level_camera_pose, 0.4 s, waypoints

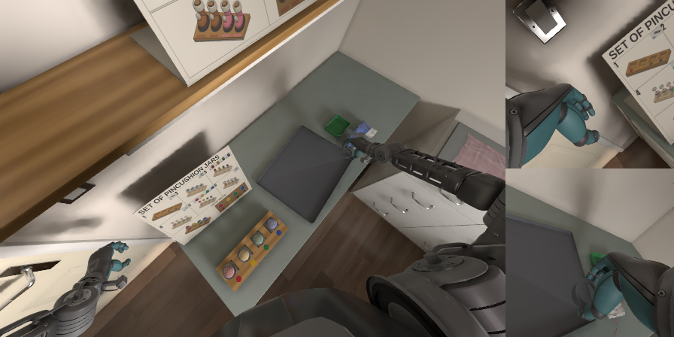R 494 781 395, 0 100 1, -22 -1 98, 50, tips 14 14 124, 24 78 125, 6 78 126, -10 43 56. L -449 663 -69, -2 100 0, 58 1 -82, 29, tips 15 -25 124, 24 -69 125, 6 -69 126, -10 -40 66. Base. Head -19 69. Camera 871, 0 93 36, 100 0 0
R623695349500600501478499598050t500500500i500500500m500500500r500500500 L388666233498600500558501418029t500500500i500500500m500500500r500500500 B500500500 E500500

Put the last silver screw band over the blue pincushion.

R614684341501600501454500589035t502514498i499492499m500493498 Li500500501 B500500499
